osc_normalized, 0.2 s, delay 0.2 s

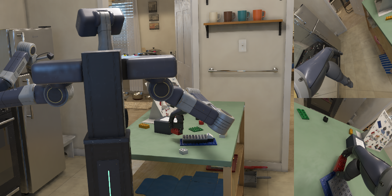R 451 -312 868, 1 0 -100, 85 53 1, 57, tips 16 13 125, 24 85 125, 6 85 125, -10 43 56, -22 41 51. L 413 378 1136, 0 0 -100, -100 0 0, 96, tips 15 12 123, 21 -106 124, 4 -106 125, -13 -107 122, -28 -104 102. Base. Camera -1358 -135 1426, 98 -1 -20, -2 -100 -5

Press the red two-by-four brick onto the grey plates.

[-0.061, -0.093, 0.004, -0.002, -0.006, -0.362, 0.11, 0.000, 0.000, 0.000, 0.000, 0.000, 0.000, 0.000, 0.000, 0.000, 0.000, 0.000, 0.000, 0.000, 0.000, 0.000, 0.000, 0.000, 0.000, 0.000, 0.000, 0.000, -1.00, 0.000, 0.000, 0.000, 0.000, 0.000, 0.000, 0.000, 0.000, 0.000, 0.000, 0.000, 0.000, 0.000, 0.000, 0.000, 0.000, 0.000, 0.000]
